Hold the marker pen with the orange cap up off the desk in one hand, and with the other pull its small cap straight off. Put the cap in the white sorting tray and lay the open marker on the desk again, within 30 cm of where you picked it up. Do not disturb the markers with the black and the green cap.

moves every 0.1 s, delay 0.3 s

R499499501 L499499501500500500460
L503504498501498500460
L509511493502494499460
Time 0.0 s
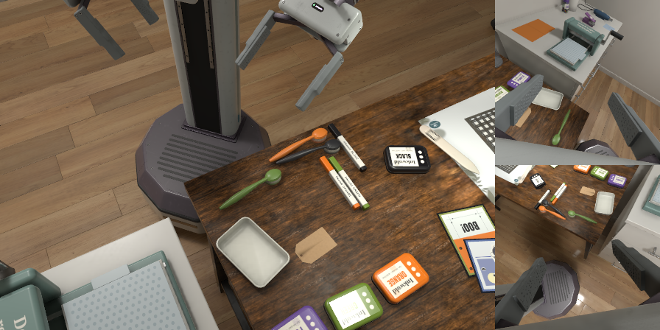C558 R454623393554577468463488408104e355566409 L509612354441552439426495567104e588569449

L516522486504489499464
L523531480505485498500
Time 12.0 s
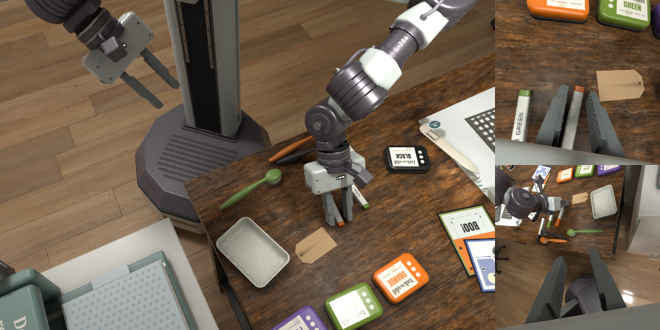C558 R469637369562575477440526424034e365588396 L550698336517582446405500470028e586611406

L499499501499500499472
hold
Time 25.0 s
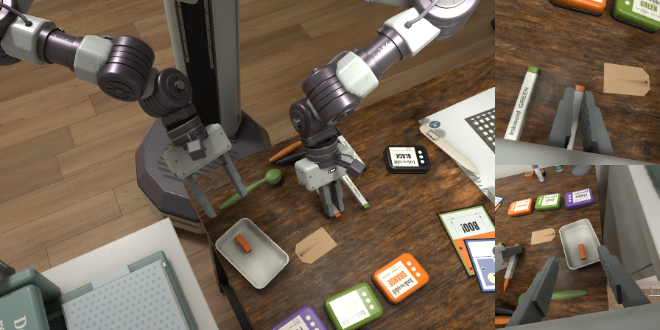C558 R493671334546566440421500439060e399609387 L548698341526582449411500455023e579603394

hold
hold
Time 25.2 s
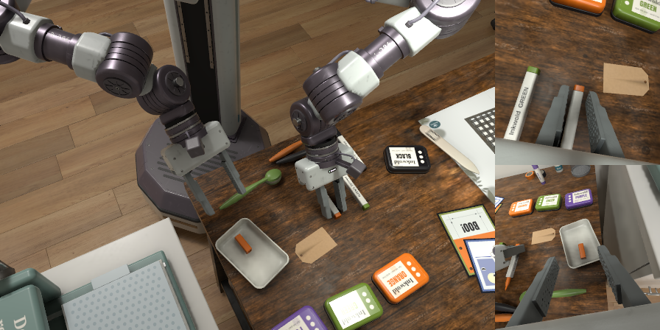C558 R493671334546566440421500439060e399609387 L548698341526582449411500455028e579603394

hold
L500491502
L499480502500500500532
L496466505
L494458509
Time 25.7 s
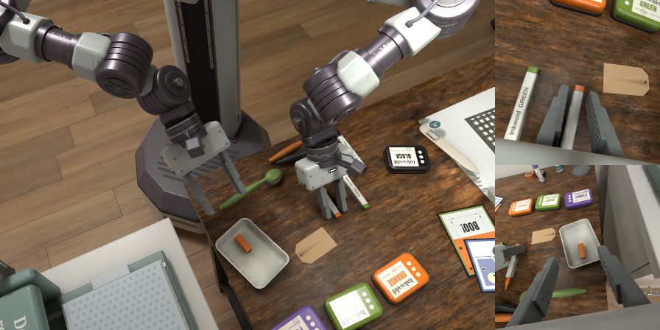C558 R493671334546566440421500439060e399609387 L548698341526582449411500455028e580603394

L495463510
L496473508500500499500
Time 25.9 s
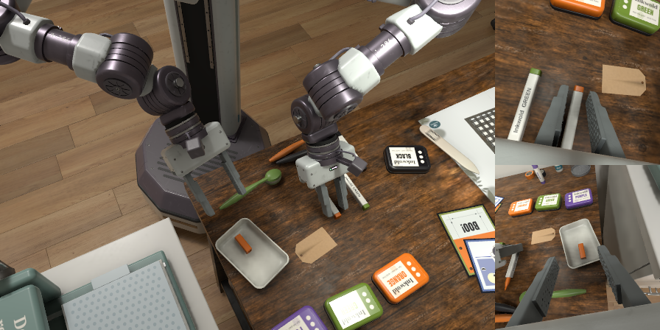C558 R493671334546566440421500439060e399609387 L548693342525582449411500455030e580602395

Re502501500 L496480507e495485493
L496482507e493476492
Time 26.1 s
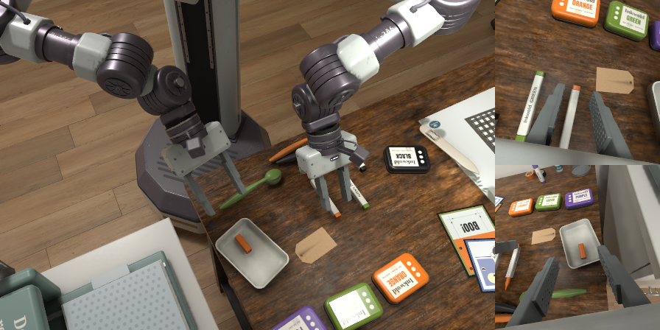C558 R493671334546566440421500439060e399609387 L547685343525582449410499455046e581600395

L496481507e492472491
L496481508e493473494
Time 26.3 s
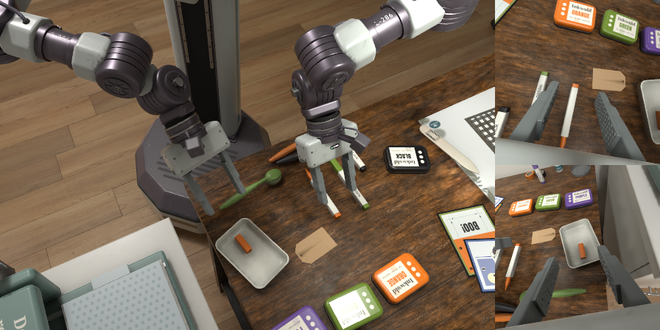C558 R493671334546566440421500439060e399609387 L546679345525582449410500456060e580598394

L496483507e496479497
L497489505e497487498
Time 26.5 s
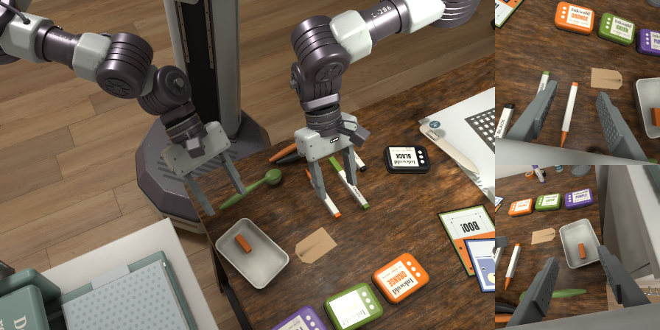C558 R493671334546566440421500439060e399609387 L546677346525582448410500456060e579592393

Le498495498
L499499501
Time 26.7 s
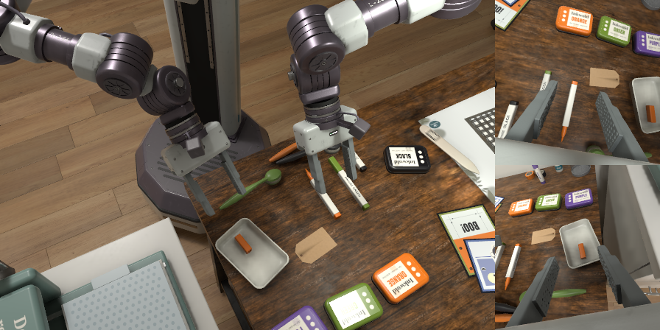C558 R493671334546566440421500439060e399609387 L545673347525582448410500456060e577587392

hold
hold
